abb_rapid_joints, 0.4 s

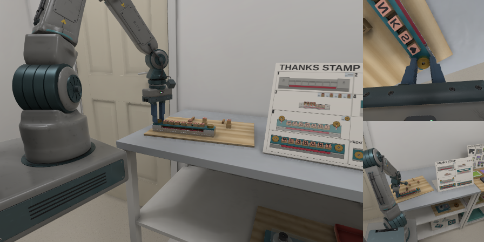R joints -38 25 -41 130 30 35 71, 434 15 54, 0 1 -100, -99 13 0, 23. Torso joints 482. Base. Camera -148 -553 276, 76 59 -27, 61 -79 0
MoveAbsJ [-37.9,24.5,-41.5,129.7,29.7,35.0,71.5], vmax, fine, tool0;
g_MoveTo 22.5;
Set_torso [481.7];
Set_base [0.0,0.0,0.0];

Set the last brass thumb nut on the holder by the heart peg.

MoveAbsJ [-38.9,25.0,-42.6,129.8,30.9,35.1,77.3], vmax, fine, tool0;
g_MoveTo 37.5;
